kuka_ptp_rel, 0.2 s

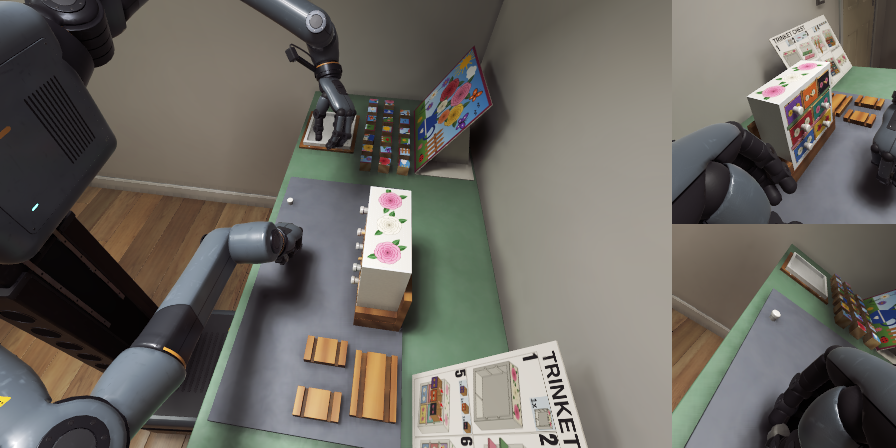R joints 49 38 -85 110 40 -40 19, 412 82 58, 0 0 -100, 27 96 0, 7, tips 16 34 123, 24 58 125, 6 58 124, -13 41 57. L joints 68 96 -83 105 142 -47 -34, 501 303 240, -27 -32 -91, -76 65 0, 25, tips 17 -26 123, 25 -67 125, 6 -67 124, -13 -40 66. Torso joints 747. Base. Camera 547 -357 719, -1 64 -77, 100 4 2

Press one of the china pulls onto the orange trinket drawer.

R: GRIP(0.0)
L: GRIP(25.2)
